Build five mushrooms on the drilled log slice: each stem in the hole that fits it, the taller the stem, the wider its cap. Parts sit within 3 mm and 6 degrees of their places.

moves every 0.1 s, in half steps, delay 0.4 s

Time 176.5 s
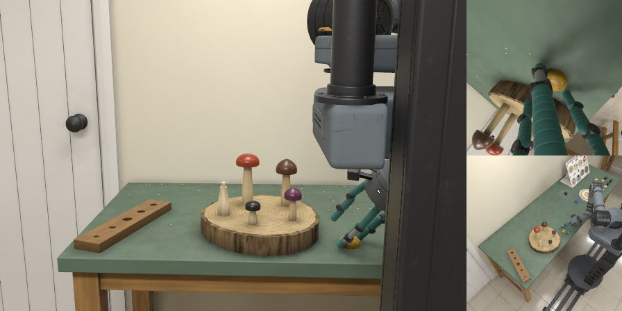C513 R570607518459577549549564441068e612492489

R500500500500502500460
R500500500500500500460
R500500500500500500500
hold
hold
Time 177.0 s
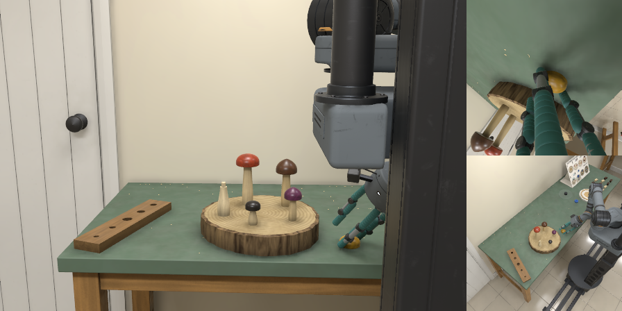C513 R570607518459577549549564441053e612493489

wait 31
R500478500
R498452500
R496428500
R488412503
R475404508e462402503
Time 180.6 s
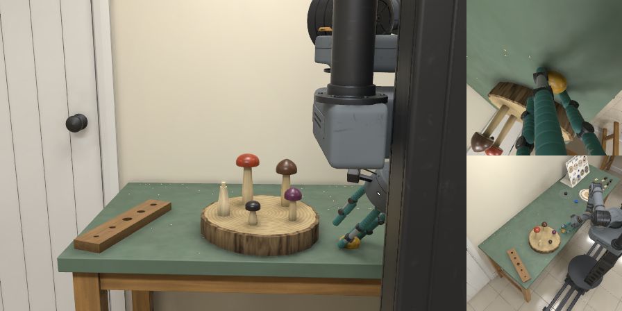C513 R570607518459577549549564441053e612493489

R457406516
R438416521
R424428526e403428518
R412444531e385442513
R404456534
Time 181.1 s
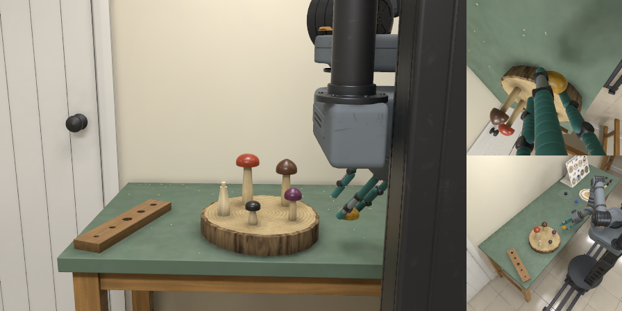C513 R567588519460577549549564441053e607473490

R400468534
R399478536
R399488536
R400496534
R408504530
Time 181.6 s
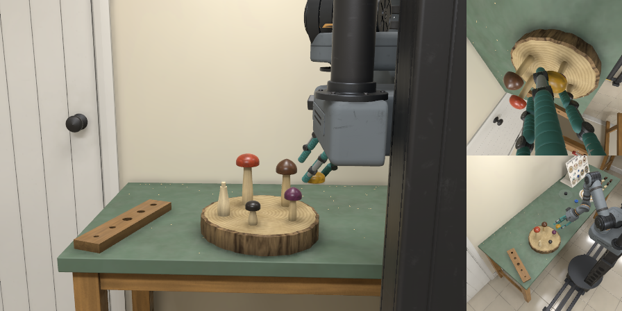C513 R547570526459577549549564441053e580454495

R420512527
R438516523502500502500
R455514516
R479508508e481512491
R494502502
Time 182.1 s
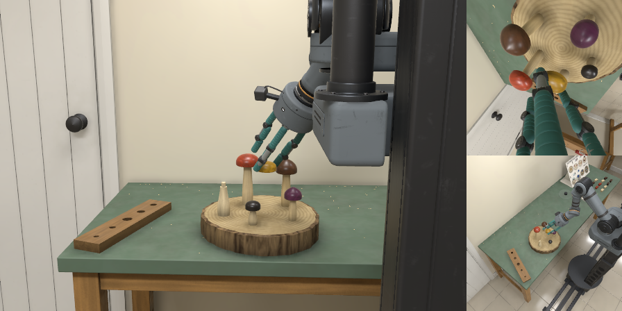C513 R521568535459577549549564441053e551452496

hold
hold
hold
hold
hold
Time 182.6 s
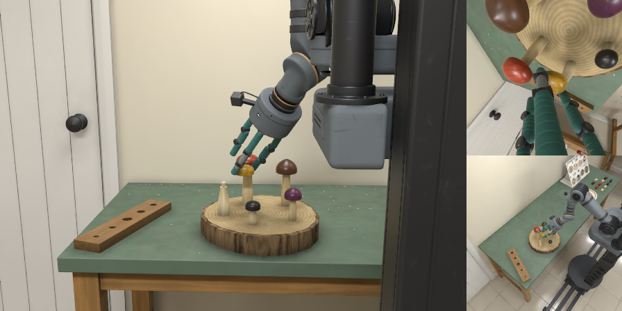C513 R510570539458576550549565442053e541455495

hold
hold
hold
hold
hold
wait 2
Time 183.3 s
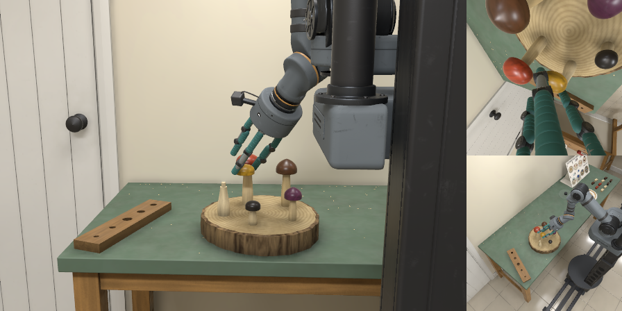C513 R511570539458576550549565442053e542455495

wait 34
R480504498
R457506493
R447510490
R449512492
R463512495e466512499
R478512498e477510508
hold
hold
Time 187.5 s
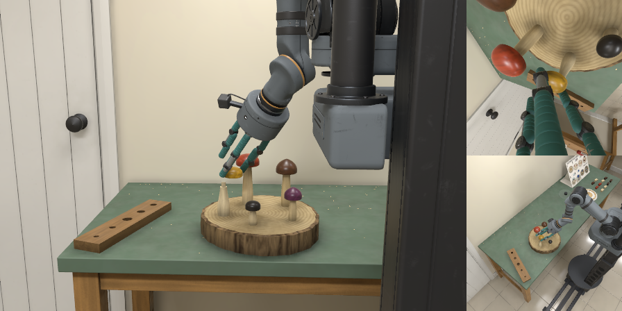C513 R502572538458576549549565441053e535457494

hold
R500500498
hold
hold
hold
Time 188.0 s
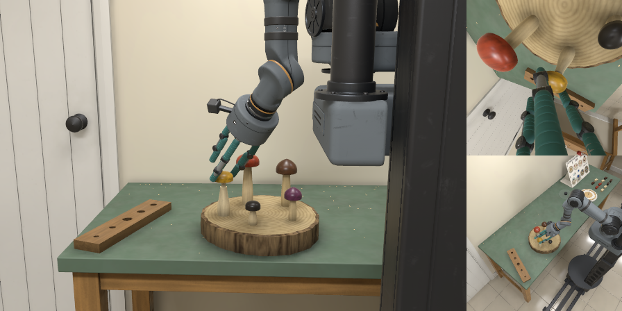C513 R498574538458576550549565442053e530459494

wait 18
R500502500
R500504500
R500506502
R500508502
R500508500
R500508500
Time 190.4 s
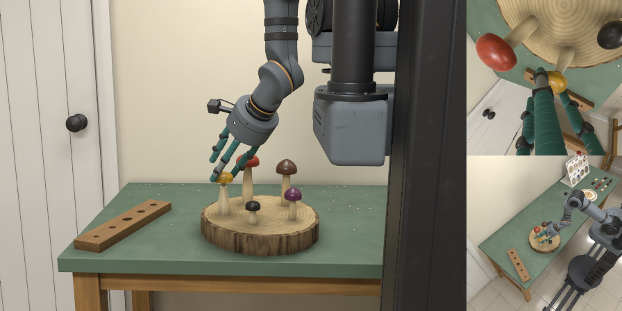C513 R498574537458576550549565442053e530459494

R500508500
R502508500
R502508500
R500508500
R500508500
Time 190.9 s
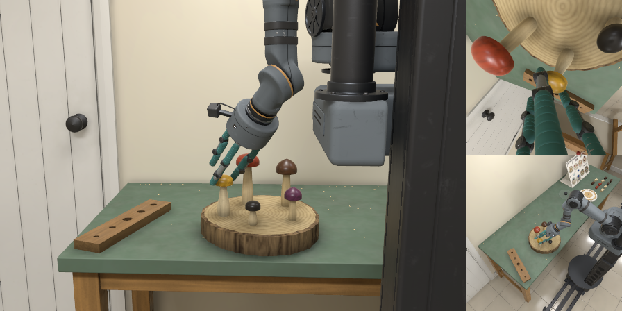C513 R498577538458576550549565442053e530462495

R500510500
hold
R500502500
hold
hold
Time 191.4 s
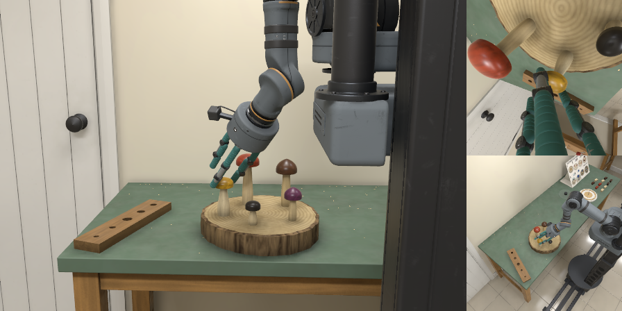C513 R498578537458576550549565442053e530463496

hold
hold
hold
hold
hold
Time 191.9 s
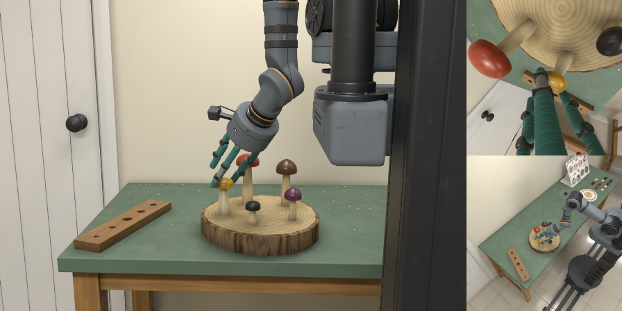C513 R498578538458576550549565442053e530463496

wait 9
R500502500500500500515
hold
hold
hold
hold
hold
R500496500
R500480498
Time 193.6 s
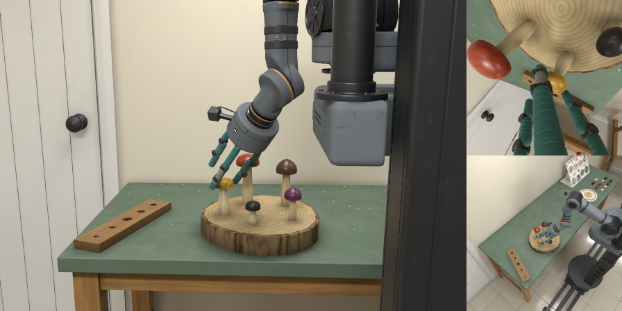C513 R498578538458576550549565442068e530463496

R500460496500500498521
R499436486
R498420472
R497410462
R499408458
R497416458
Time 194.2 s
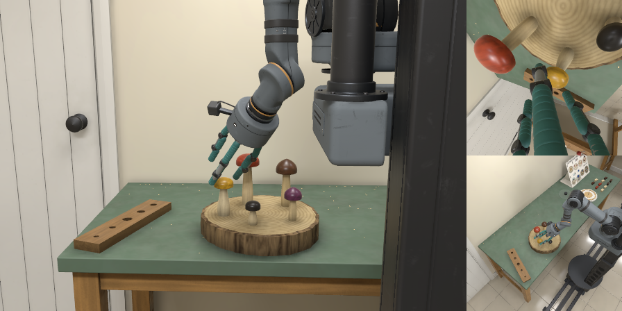C513 R498572537459576550549565442072e530455492

R497428462
R497444468
R498458476
R499476486
hold
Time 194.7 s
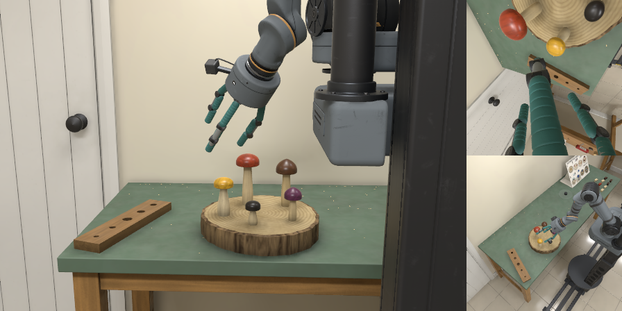C513 R498551528459576550549565442089e532437476

hold
hold
hold
hold
hold
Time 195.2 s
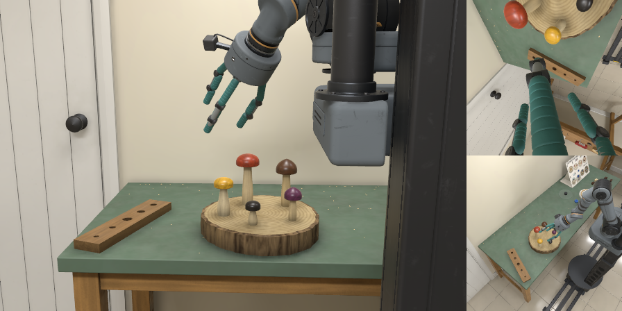C513 R498541522459576550549565442089e534429466

hold
hold
hold
hold
hold
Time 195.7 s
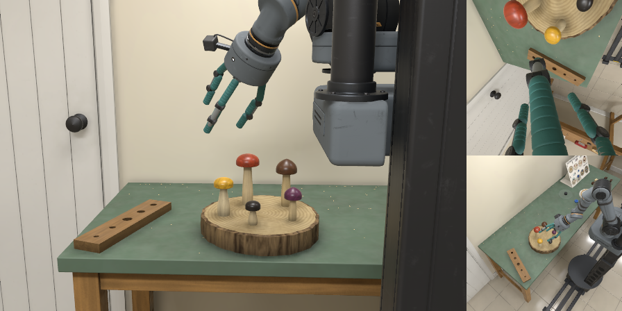C513 R497541522459576550549565442089e534429466

hold
hold
hold
hold
hold
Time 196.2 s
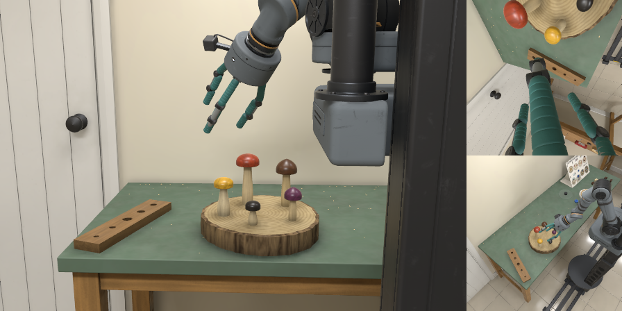C513 R497541523459576550549565442089e534429466

done
